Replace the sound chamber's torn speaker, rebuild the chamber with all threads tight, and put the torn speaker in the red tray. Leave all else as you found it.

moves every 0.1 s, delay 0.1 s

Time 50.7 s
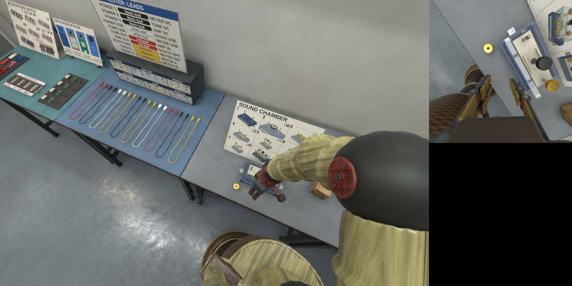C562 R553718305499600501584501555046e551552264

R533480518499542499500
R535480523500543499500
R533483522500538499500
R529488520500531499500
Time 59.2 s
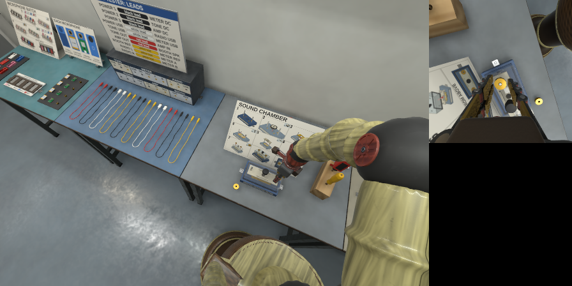C562 R578719321501600499422500438037e564557272

R500498498500551500500
R500499499500531500500
R500499499500511500500
hold
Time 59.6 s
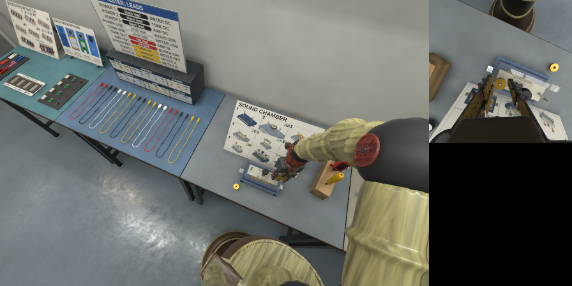C562 R578719321500600499400500501037e565557273

hold
R501498498501499500486
hold
R500498499500500500500
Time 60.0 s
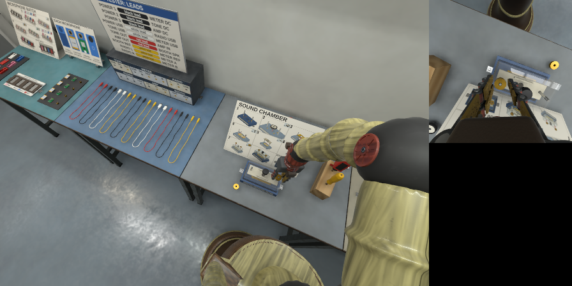C562 R578719321500600499400500503037e565557272

hold
hold
hold
hold
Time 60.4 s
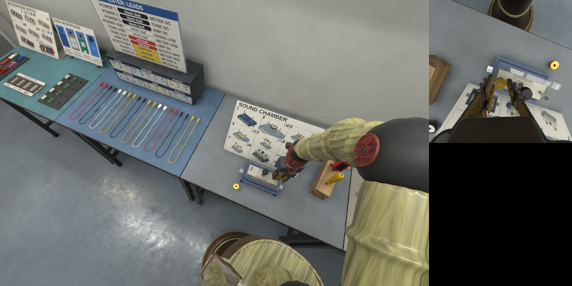C562 R578719321500600499400500503028e565557273

hold
R500498498500496500495
R500498498500477500500
R500498498500457500500
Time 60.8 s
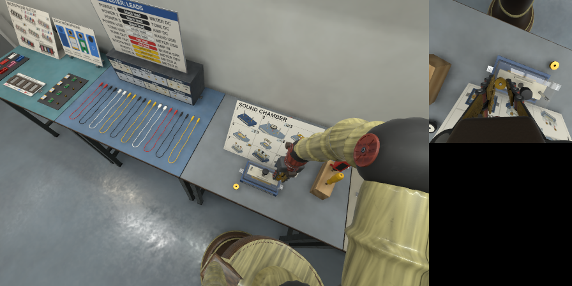C562 R578719321500600499400500501027e564557273

R500498498500447500500
R500498498500445500500
R500498498500445500500
R500498498500446500500
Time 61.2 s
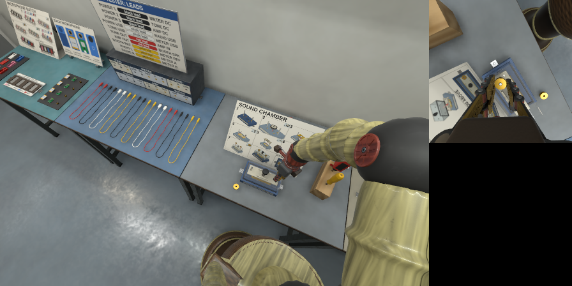C562 R578719321501600500425500434027e564557272

R500498498500446500500
R500498498500445500500
R500498498499445500500
R500498498499445500500
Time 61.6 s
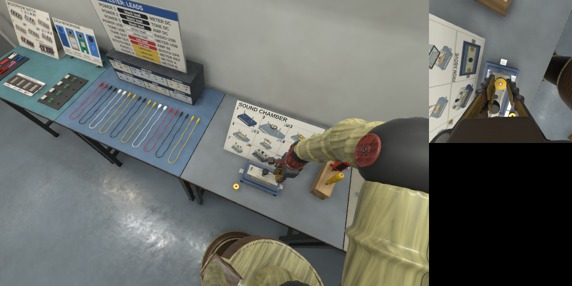C562 R578719321500600500498500400027e564557272

R500498498500445500500
R500498498500445500500
R500498498499445500500
R500498498499445500500
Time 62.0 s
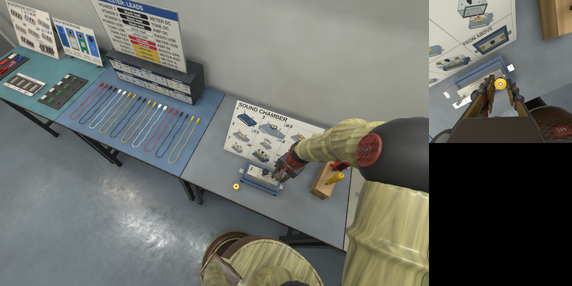C562 R578719321500600501572500431027e565557272

R500498498500445500500
R500498498500445500500
R500498498500446499500
R500498498500446499500
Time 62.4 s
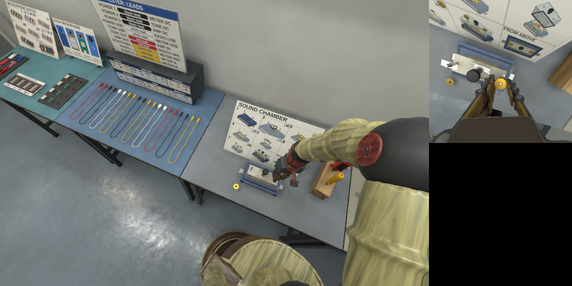C562 R578719321499600500600501507027e565557272

R500498498500445500500
R500498498500445500500
R500498498500445500500
R500498498500445500500
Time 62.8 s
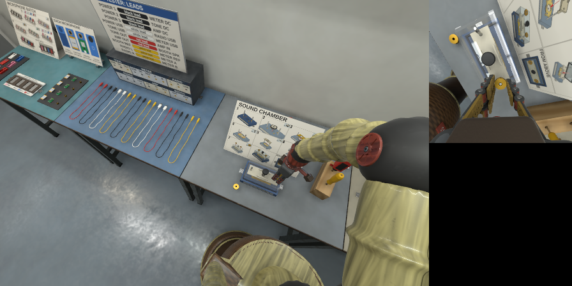C562 R578719321499600500563501578027e565557272

R500498498500445500500
R500498498500445500500
R500498498500445500500
R500498498500445500500
